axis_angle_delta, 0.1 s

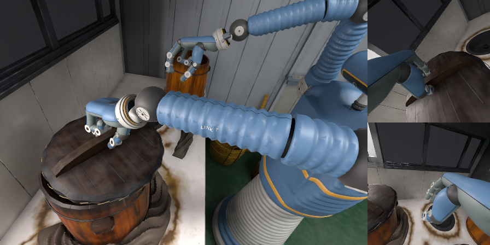R 767 -133 593, 35 27 -90, 86 -48 19, 50, tips 27 36 198, 42 112 200, 11 113 199, -18 65 107. L 960 233 484, 28 5 -96, -79 58 -20, 22, tips 26 -50 198, 42 -97 200, 11 -98 199, -19 -68 91. Camera 715 664 981, -2 -76 -65, -99 -9 13

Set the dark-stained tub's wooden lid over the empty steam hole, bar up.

right position: 0.0 0.0 0.0; gripper: 5.0; thumb: 0.0 0.0 0.0; index: 0.0 0.0 0.0; middle: 0.0 0.0 0.0; ring: 0.0 0.0 0.0
left position: -4.1 -2.4 0.2; rotation: 0.08 0.10 0.99 4.0; gripper: 0.7; thumb: 0.4 -3.1 -1.0; index: -0.3 1.5 -0.5; middle: 0.0 1.3 -0.6; ring: 0.0 0.0 0.0
